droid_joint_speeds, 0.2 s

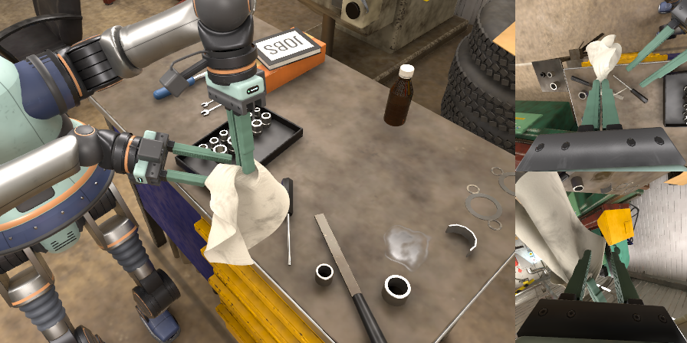R joints 104 -10 -100 102 -163 64 -59, 419 262 1127, 71 68 -19, -60 73 33, 34. L joints 122 47 -89 83 106 -103 127, 486 262 1197, 21 -10 -97, -98 2 -22, 3. Torso joints 348. Camera 843 4 1651, -53 42 -73, 65 76 -4

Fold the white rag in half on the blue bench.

[-0.01, -0.05, -0.01, -0.09, 0.00, -0.04, -0.01, 0.58, 0.00, 0.00, 0.00, 0.00, 0.00, 0.00, 0.00, 1.00, 0.000]
